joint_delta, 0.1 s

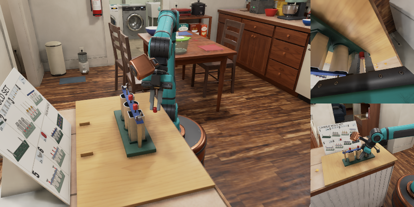R joints 7 -3 100 -3 53 6, 733 -93 110, 50 -10 -86, 21 98 1, 15. Base. Camera 1549 -105 537, -89 1 -45, 2 100 -1

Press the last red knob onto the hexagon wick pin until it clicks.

R541484471512546478485 B500500500
